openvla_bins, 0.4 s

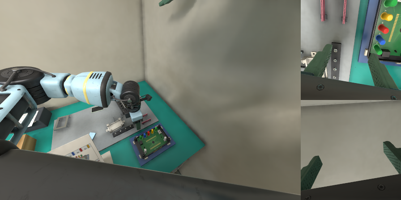R 26 -392 322, -45 -36 82, 30 80 52, 110. L -76 117 534, 0 70 72, 40 66 -64, 65. Base. Camera 1418, 0 -70 -71

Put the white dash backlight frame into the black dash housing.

128 128 128 128 128 128 255 64 109 148 128 106 104 152 128 128 128
